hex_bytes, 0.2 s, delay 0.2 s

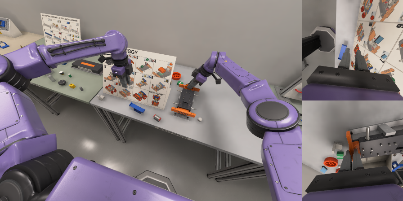R 242 507 511, -32 94 13, -36 0 -93, 10. L -131 417 439, 0 100 0, 36 0 93, 20. Base. Camera 1428, 0 79 62, 100 0 0

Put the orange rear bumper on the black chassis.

800800800800800800BCA800800800800800800CA4800800800
